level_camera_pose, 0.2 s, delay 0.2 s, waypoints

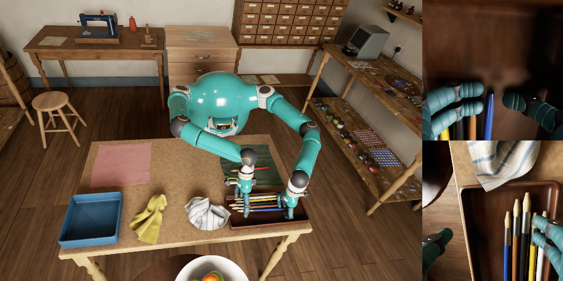R 196 914 577, 4 96 -27, -12 27 96, 101, tips 0 -59 145, 12 58 147, -12 59 146. L 399 995 602, -1 100 0, 13 0 -99, 21, tips 0 19 130, 12 -18 130, -12 -18 131. Base. Camera 1000, 5 69 72, 100 -7 0
R549729394504596473488527596101t500500500i500500500m500500500 L600749400499600500513500401021t500500500i500500500m500500500 B500500500

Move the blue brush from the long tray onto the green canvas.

R549728394504596472488528595101 L599748401498600507513508401016t500497499i500502499m500502499 B501500500
